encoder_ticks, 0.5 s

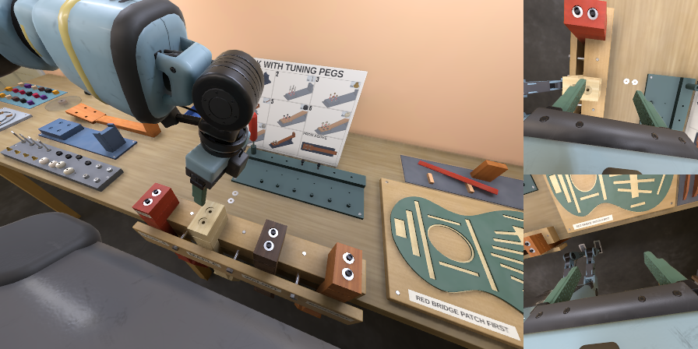R joints 40 114 23 126 132 -102 43, 291 -365 302, 0 0 -100, 0 -100 0, 110. L joints 148 37 -111 125 107 -93 -15, 387 201 148, 1 31 -95, 99 -11 -3, 83. Torso joints 404. Base. Head 20 48. Camera 188 27 447, 63 23 -74, 34 -94 0
2500,3350,2308,3481,3545,888,2534,110,3731,2469,788,3473,3263,987,1875,83,404,0,0,2048,2276,2595

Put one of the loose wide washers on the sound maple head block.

2501,3351,2309,3480,3545,888,2534,110,3627,2574,778,3393,3192,1138,1649,83,404,0,0,2048,2275,2595
